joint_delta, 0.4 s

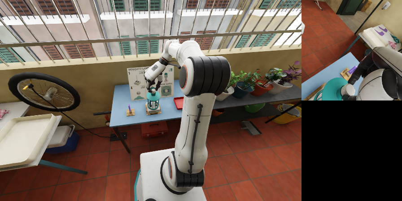R joints 8 20 87 -4 111 -158, 555 42 1112, 1 0 -100, -33 95 0, 13, tips 22 43 176, 23 90 177, 10 64 89, -15 61 80, -31 60 72. Torso joints 551. Base. Head -9 49. Camera 18 144 1615, 65 -10 -75, -15 -99 0

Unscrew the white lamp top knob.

R503492506515483531499t500499500i500501500m500499501r500500500l501500500 B500500500 E500500
